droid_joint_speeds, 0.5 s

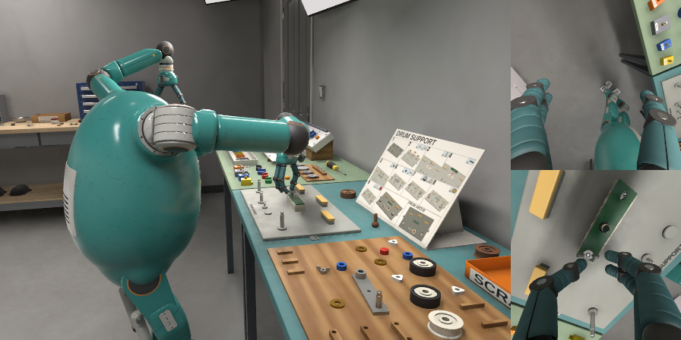R joints 84 26 -66 76 -102 95 51, 494 -20 59, 0 -5 -100, -97 -23 1, 26, tips 0 -22 146, 12 21 147, -12 21 146. L joints 101 121 -72 101 -70 111 -43, 258 542 330, 1 2 -100, 65 -76 -1, 126, tips 0 75 145, 12 -74 147, -12 -74 147. Torso joints 488. Base. Camera -294 -1164 469, 48 84 -24, 86 -50 -2

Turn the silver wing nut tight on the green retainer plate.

[-0.02, 0.04, 0.03, -0.04, 0.00, 0.01, 0.36, 0.80, 0.000, 0.000, 0.000, 0.000, 0.000, 0.000, 0.000, 0.000, 0.000, 0.00, 0.00, 0.00, 0.00, 0.00, 0.00, 0.00, 0.00, 0.000, 0.000, 0.000, 0.000, 0.000, 0.000, 0.000, 0.000, 0.000, 0.000, 0.000, 0.000, 0.000]
